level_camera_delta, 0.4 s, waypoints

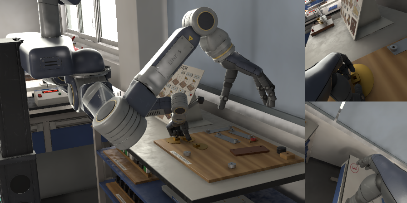R 215 293 1124, 0 100 0, 99 0 14, 96, tips 15 -12 123, 21 106 124, 4 106 125, -13 107 122, -28 104 102. L 109 638 1884, 28 95 12, 38 0 -92, 19, tips 17 -23 106, 17 -71 108, 7 -43 74, -10 -40 66, -21 -39 59. Base. Camera 651, -1 24 97, 100 5 0

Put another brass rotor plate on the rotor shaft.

R500500500500500499500t500500500 L500503500500500500501t500500501i500500500m500500500r500500500l500500500 B500500500
